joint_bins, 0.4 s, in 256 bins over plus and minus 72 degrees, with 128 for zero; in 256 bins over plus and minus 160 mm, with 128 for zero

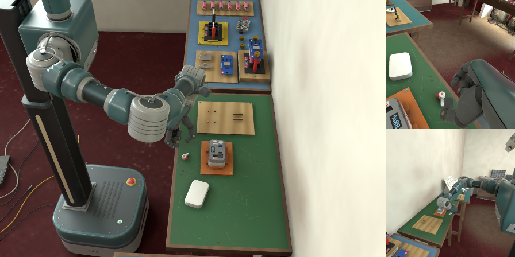R joints 89 27 -109 105 -91 116 50, 436 -159 45, 31 -37 -88, -76 -64 0, 12, tips 17 28 106, 17 66 107, 7 43 74, -10 40 66, -22 39 60. Torso joints 669. Base. Camera 580 -992 1049, -9 67 -74, 99 13 0

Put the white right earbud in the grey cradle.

126 129 128 125 130 127 131 35 128 128 128 128 128 128 128 128 128 128 128 128 128 128 128 128 128 128 128
